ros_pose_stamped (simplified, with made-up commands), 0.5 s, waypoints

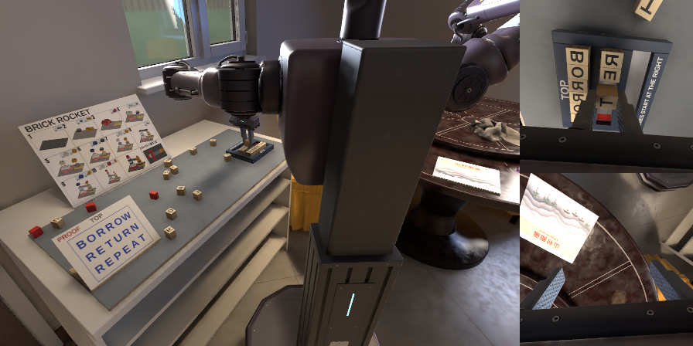R 399 -467 279, 0 0 -100, 0 100 0, 110. L 567 229 73, 11 -8 -99, 58 82 0, 25. Base. Camera -506 201 582, 84 -2 -53, -3 -100 -1
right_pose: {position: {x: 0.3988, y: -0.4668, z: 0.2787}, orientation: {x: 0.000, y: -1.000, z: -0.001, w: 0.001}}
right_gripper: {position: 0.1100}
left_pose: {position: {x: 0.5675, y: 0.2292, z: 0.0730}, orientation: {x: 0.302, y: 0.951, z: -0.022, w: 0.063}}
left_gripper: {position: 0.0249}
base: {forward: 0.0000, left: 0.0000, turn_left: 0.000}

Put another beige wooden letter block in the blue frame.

right_pose: {position: {x: 0.3987, y: -0.4668, z: 0.2788}, orientation: {x: 0.000, y: -1.000, z: -0.001, w: 0.001}}
left_pose: {position: {x: 0.5673, y: 0.2306, z: 0.0577}, orientation: {x: 0.306, y: 0.949, z: -0.021, w: 0.068}}
left_gripper: {position: 0.0000}
